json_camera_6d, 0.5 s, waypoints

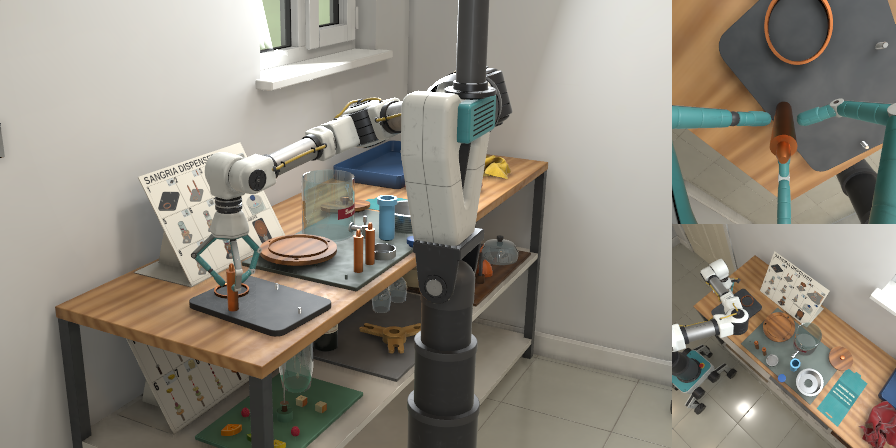R -235 161 1984, 0 95 32, 98 6 -19, 33, tips 0 -23 167, 20 12 167, -20 12 168. Base. Camera 846, -1 -95 -32
{"arm": {"position": [-0.235, 0.161, 1.984], "rotation": [0.204, -0.317, 0.926, 0.979, 0.061, -0.194], "gripper": 0.033, "thumb": [0.000, -0.023, 0.167], "index": [0.020, 0.012, 0.167], "middle": [-0.020, 0.012, 0.168]}, "base": [0.000, 0.000, 0.000]}

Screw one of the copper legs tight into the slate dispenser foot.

{"arm": {"position": [-0.235, 0.160, 1.983], "rotation": [0.119, -0.320, 0.940, 0.993, 0.036, -0.114], "gripper": 0.028, "thumb": [0.000, -0.019, 0.167], "index": [0.017, 0.010, 0.168], "middle": [-0.017, 0.010, 0.168]}, "base": [0.000, 0.000, 0.000]}
